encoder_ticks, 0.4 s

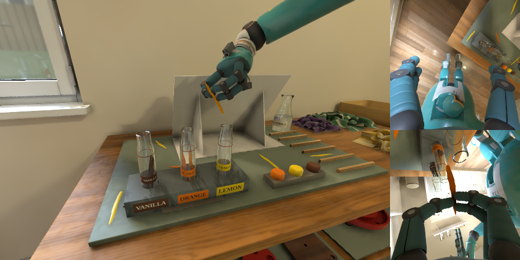R joints 92 98 -104 92 -17 75 -4, 383 -339 240, -8 81 -59, -98 5 19, 0, tips 0 -11 129, 12 7 130, -12 7 130. L joints 122 32 -67 71 -69 107 -19, 439 -22 429, 1 0 -100, 0 -100 0, 126, tips 0 75 145, 12 -74 147, -12 -74 147. Torso joints 480. Base. Head -46 21. Camera 173 -67 293, 65 -67 -36, -72 -70 0
3099,3165,864,3100,1856,2897,2001,0,0,-11,129,12,7,130,-12,7,130,3431,2412,1286,2860,1263,3268,1832,126,0,75,145,12,-74,147,-12,-74,147,480,0,0,2048,1527,2288

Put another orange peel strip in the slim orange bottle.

3027,3113,881,3096,2040,2899,1813,0,0,-9,128,12,5,129,-12,5,130,3433,2412,1286,2861,1263,3269,1833,126,0,75,145,12,-74,147,-12,-74,147,479,0,0,2048,1529,2287
